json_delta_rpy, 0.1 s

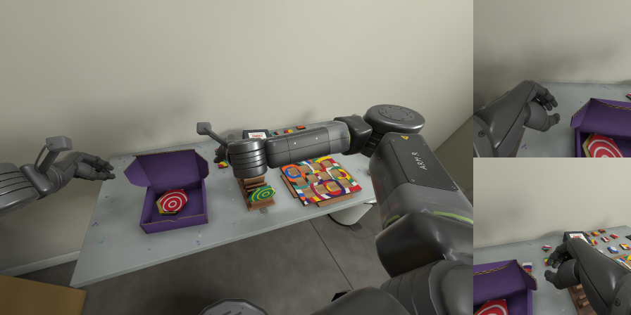R 488 -128 167, 42 38 -83, 77 -63 10, 11, tips 15 34 124, 21 60 125, 4 61 126, -12 61 122, -28 63 109. L 528 180 172, 26 -49 -83, -94 -33 -10, 13, tips 15 -33 124, 21 -61 125, 4 -61 126, -12 -62 121, -27 -64 109. Base. Camera 92 -30 546, 67 -27 -69, -36 -93 2

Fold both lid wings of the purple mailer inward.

{"right": {"grip": 0.13}, "left": {"position": {"x": 0.4, "y": -0.4, "z": -0.3}}}
